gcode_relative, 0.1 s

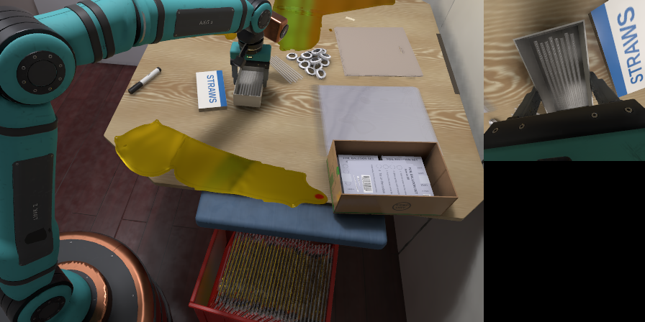R 835 141 790, 0 0 -100, -70 71 0, 79. Camera 320 -512 1508, 35 48 -81, 80 -60 -1

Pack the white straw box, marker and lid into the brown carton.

G91 G1 X0.9 Y-14.0 Z15.1 A0.0 B-0.1 C-2.6 S76.5
